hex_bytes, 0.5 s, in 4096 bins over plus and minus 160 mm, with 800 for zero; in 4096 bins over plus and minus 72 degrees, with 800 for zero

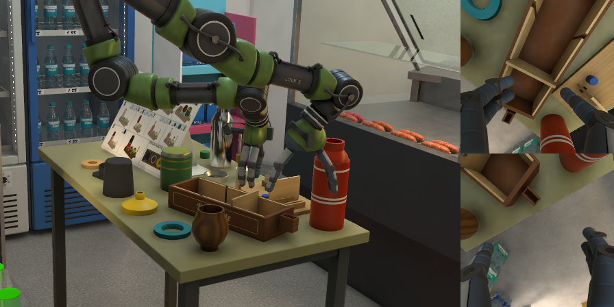R 187 505 1513, 0 100 0, 99 0 13, 126, tips 0 -75 146, 12 74 147, -12 74 147. L 80 543 1678, -4 100 -3, 30 4 95, 67, tips 0 43 145, 12 -42 146, -12 -41 146. Base. Camera 666, 1 28 96, 100 -5 0

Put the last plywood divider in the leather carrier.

80080480380080080000080080080080080080080080080075C91F8548508135BCCF48007128028008DE8028008DD802800800800
